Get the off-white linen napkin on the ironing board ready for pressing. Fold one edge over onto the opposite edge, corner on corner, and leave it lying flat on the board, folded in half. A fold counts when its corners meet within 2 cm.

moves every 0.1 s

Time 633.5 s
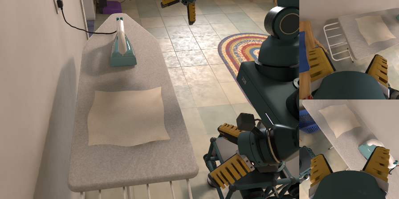C543 R525602478448566445415463537087e618518503 L538612328426562526533500595087e629522340

hold
R494501496500500499500 L493501504500502500500
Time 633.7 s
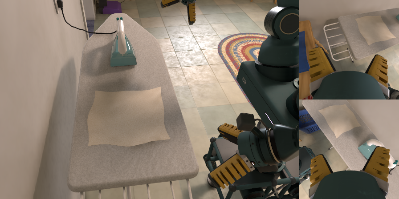C543 R525602478448566445415463537087e618518503 L538612328426562526533500595087e629522340

R483502489500499498500 L482501510499504499500
R471504481500498496500 L469502516499507498500
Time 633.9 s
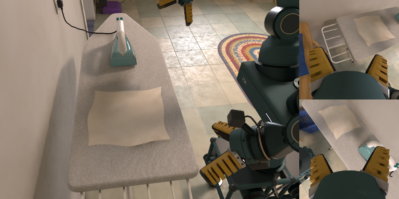C543 R522602476449566445414464536087e614519502 L535612330427563528535500594087e626523340

R463506476499498495500 L460503521498509498500
R460507473499498495500 L456504524498510498500
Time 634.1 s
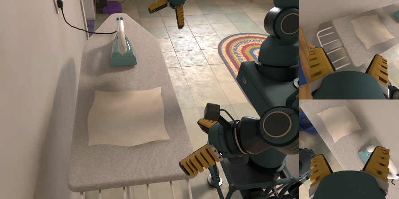C543 R512604470454568444412469535087e605520502 L524613336431565533543501590087e620525338

R460509473500498495465 L456504524498510498465
R460510473500498495500 L455505525498511498500
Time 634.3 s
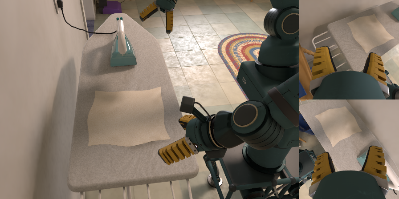C543 R503606464458570443410472533065e595522500 L514614341435567537550501586064e612527337

R460512473499498495500 L456507524498511499500
R459515473499498495500 L456508525498510499500
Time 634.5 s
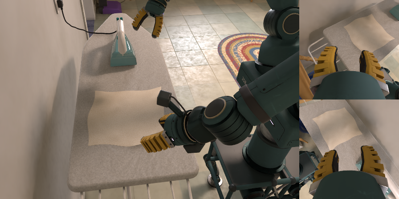C543 R494609457462572442408476532054e585526497 L504616347439568541558502582053e602531338

R460517474499499495500 L457509524498510498500
R461519474499499495500 L457511523498511498500
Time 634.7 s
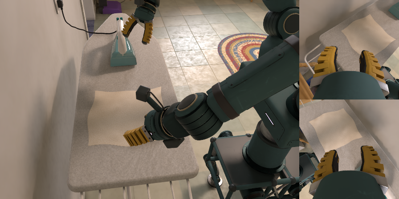C543 R486613452465573441407481531054e575530493 L495618352444570545564502577053e593535340

R462521475500498495500 L458514522498511498500
R463523475500498495500 L460517522498511498500
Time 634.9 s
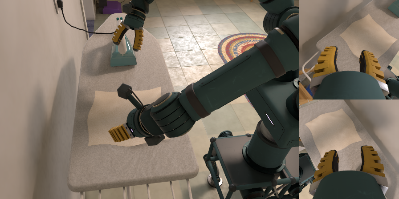C543 R478617446469574440406484529054e566535488 L486621357449571548570502571053e584540342

R463526476499498495500 L460519522498511498500
R465530478499498495500 L462522520498511498500
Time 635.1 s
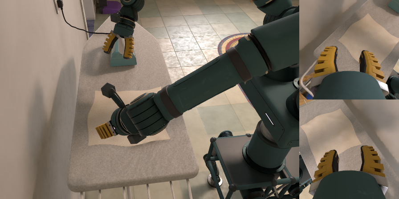C543 R472622442472575440405487528054e557543483 L479624360454573551575501566053e575547346

R468533480499498495500 L465526518498512498500
R471537481499498494500 L468531517498512498500
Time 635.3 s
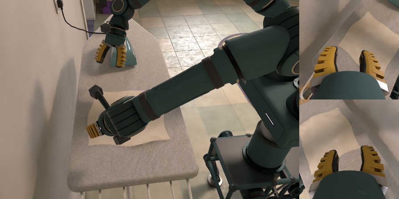C543 R463631436478576439404493526054e550552479 L470632365462575554582501557053e566556349

R473540483499498494500 L471536514498512498500
R480536488499498495500 L478533510498510499500
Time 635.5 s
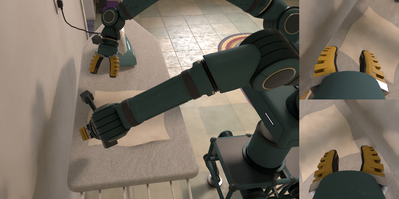C543 R458639433483576438403498524053e543563474 L464640368468576556587500550053e559568352

R488527493500499497500 L487525506499507500500
R495514496500499499500 L494513503500504500500
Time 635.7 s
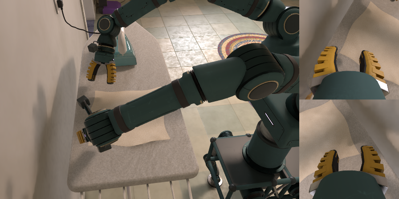C543 R456644432485577438403500523054e539570472 L462644369470577557589500546053e555576354

L499505501
R499501501
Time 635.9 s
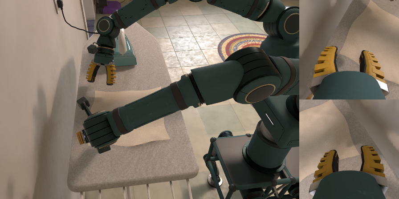C543 R455645431485577437403500523054e539572472 L461645369471577558589500545053e554579354

hold
R500500500
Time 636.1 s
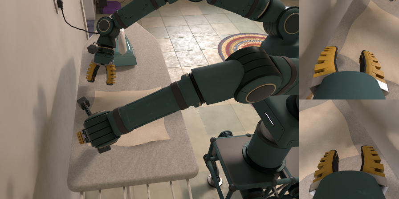C543 R455645431485577437403500523054e539572472 L461645369471576558589500545053e554579354

R499505496 L497505504
R498512491 L494512510
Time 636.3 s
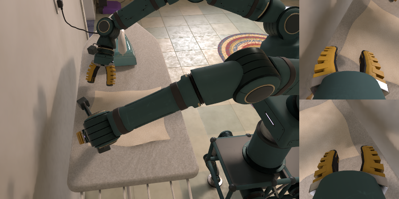C543 R455645431485577437403500523054e538572471 L461645370471576558589500545053e554579354

R497519488500501499500 L493518514
R496519488 L493520513
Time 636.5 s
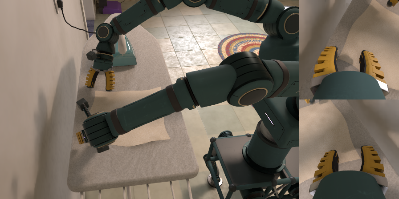C543 R455650428485577438403500523054e537576470 L459649373471577558589500545053e552583356

R498517491 L495517509
R499514495 L498514505
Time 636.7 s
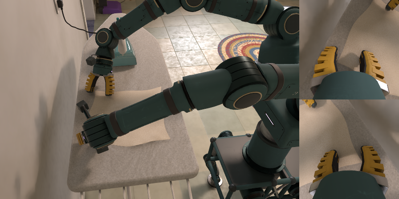C543 R454654426485577438403501524054e536579468 L458654375471577558589500545053e551587357

R499509499 L499508502
L500505501499501500500
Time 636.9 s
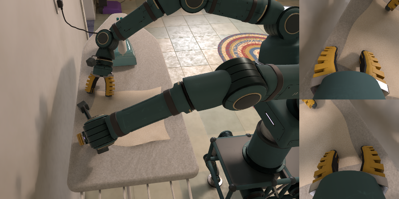C543 R454654426485577437403501524054e536580468 L458654375471576558589500545053e551588358

hold
hold
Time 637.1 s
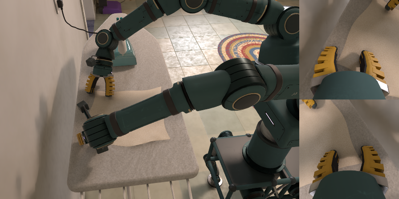C543 R454654426485577437403501524054e536580468 L458654375472577557590500544053e551588358

R500505500500500501491 L500505500500500500491
R502505499 L502505501
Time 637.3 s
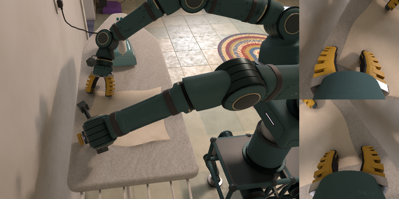C543 R454654426485576437403501524053e536580468 L458654375472577558590500545053e551588358

R504504499501500500484 L504505502500500501484
R505504498 L505505503
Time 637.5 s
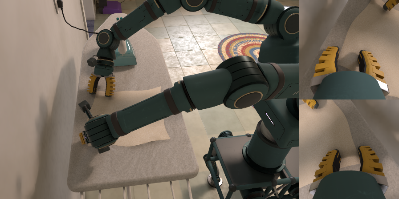C543 R455654426486576437403501524044e536579468 L459654376472576558590500544047e551587357

R504505498500500501487 L503505502499499500483
R503505499 L502506502
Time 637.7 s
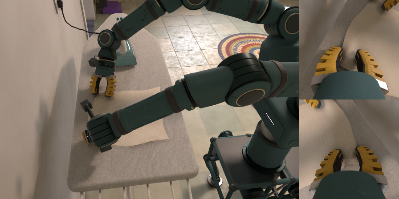C543 R457654425485576437403501524033e537578469 L460654376471577557589500545033e551585357

R502505500501500501490 L502506501499500500490
R503505499 L503505501
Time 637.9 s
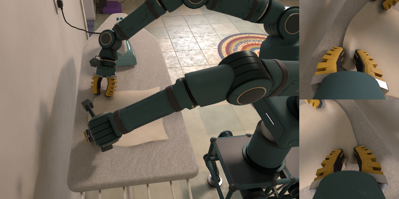C543 R457654425485576437403500524025e537577469 L461654377472577557589500545025e552584357

R502505499501500500490 L502505501500500501490
R503505500500500500500 L503505501
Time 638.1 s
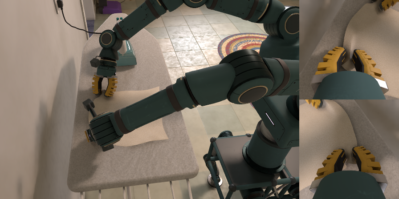C543 R458654425485577437403501524019e537576469 L462654377471576558589500545018e552582357

R503505500500500500491 L502505501499500500491
R503505500 L503506501
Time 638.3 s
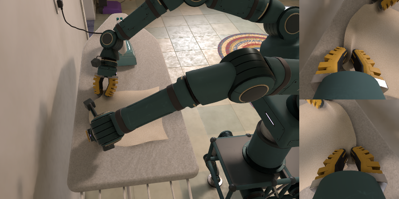C543 R459654425485576437403501524012e537575469 L462654377471577557589500545011e552581357

R503505500 L502506501
L501506500500500500500
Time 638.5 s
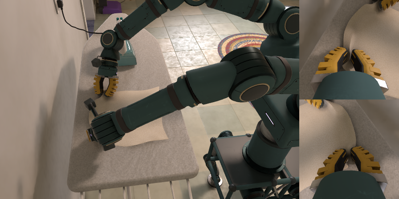C543 R459654425485576437403501524011e538575469 L463654378471577557589500545010e552581357

hold
L501506500
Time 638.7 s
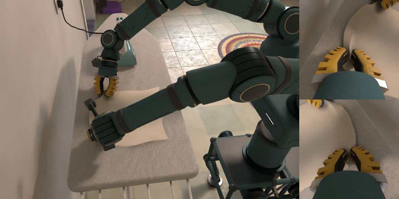C543 R459654425485576437403501524010e538575469 L463654378471577557589500545010e553581357

hold
R501505500501499500495 L501505500500500500495
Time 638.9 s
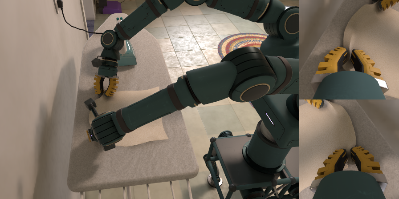C543 R459654425485576437403501524011e538575469 L463654378471577557589500545010e553580357

R501503500501499501495 L500503500500500499495
R502501499501499501495 L500500500500500499495
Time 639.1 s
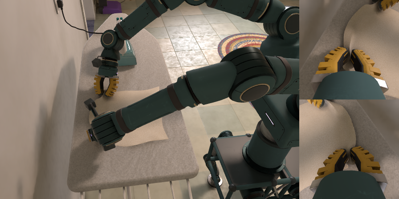C543 R459654424485577437403500523005e538574469 L463654378472577558589500545003e553581357

R502500500 L501499501
R501499500 L502499501
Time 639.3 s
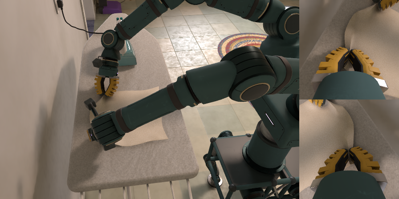C543 R460654424485577438403500523003e538573469 L463654378472577558589499545002e553580357

R501498500 L501498501
R501497500 L500497500
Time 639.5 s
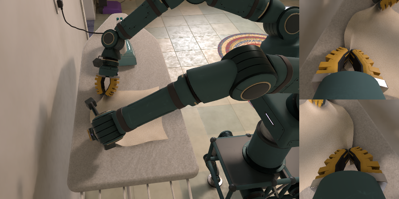C543 R460654424485577438403500523002e538573469 L463654378472577558589500545002e553579357

R500495501 L500495499
R500494501 L500494499
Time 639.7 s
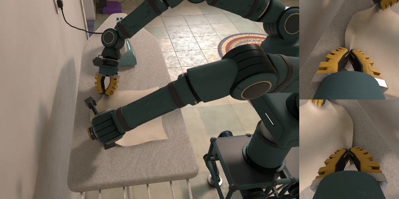C543 R460652425485577438403499523002e539572469 L463652378472577558589500545002e553579357

R500492501 L500492499
R500491501 L500490499
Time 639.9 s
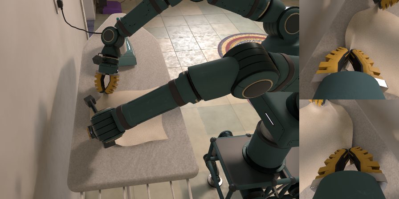C543 R460651425485577438403499523002e539571470 L463650377472577558589500545002e553578357

R500490502 L501489498
R500489502 L501490498
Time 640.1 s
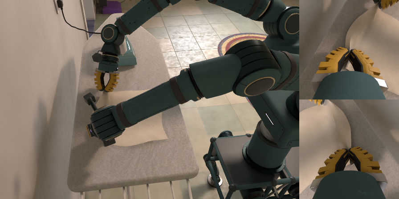C543 R460649425485577438403499522002e539570470 L463649377472577558589500545002e554576357

L500494499
hold
